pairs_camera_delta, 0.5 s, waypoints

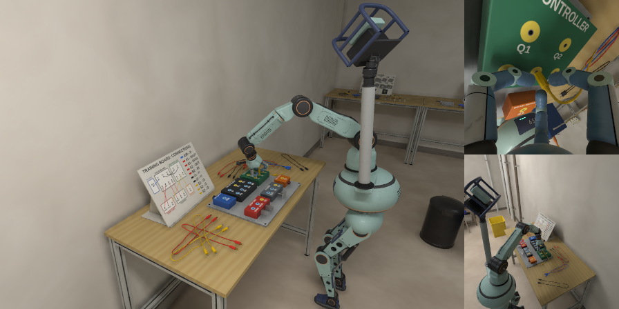R 160 102 1733, 34 59 73, 48 -78 41, 22, tips 0 -18 132, 17 10 132, -17 9 133. Base. Camera 1661, 0 -92 -39

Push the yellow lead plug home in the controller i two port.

position x=+2 y=+2 z=+2 rotation rx=-26.4 ry=-7.8 rz=+19.0 grip=+1 thumb thumb_x=+0 thumb_y=+0 thumb_z=+0 index index_x=+0 index_y=+0 index_z=+0 middle middle_x=+0 middle_y=+0 middle_z=+0 | base forward=+0 left=+0 turn_left=+0.0
